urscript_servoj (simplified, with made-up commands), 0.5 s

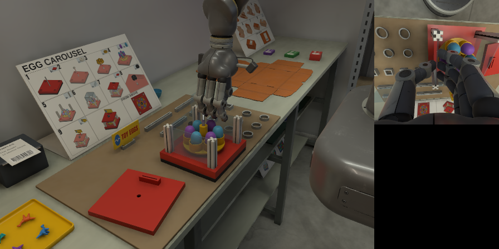R joints 62 42 45 116 -49 47 -97, 499 -168 923, 1 11 -99, -1 99 11, 0, tips 0 -12 176, 30 9 178, 0 10 177, -30 10 178. Torso joints 820. Base. Camera 87 510 1314, 53 -70 -48, -81 -59 -4
servoj([1.0753, 0.7322, 0.7878, 2.0259, -0.8514, 0.8129, -1.6942])
rq_move(255)
set_thumb([0.000, -0.012, 0.176])
set_index([0.030, 0.009, 0.178])
set_middle([0.000, 0.010, 0.177])
set_ring([-0.030, 0.010, 0.178])
set_torso([0.820])
set_base([0.000, 0.000, 0.0000])

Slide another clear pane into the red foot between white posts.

rq_move(235)
set_thumb([0.000, -0.018, 0.176])
set_index([0.030, 0.016, 0.178])
set_middle([0.000, 0.016, 0.178])
set_ring([-0.030, 0.016, 0.178])
set_base([0.000, 0.000, -0.0001])
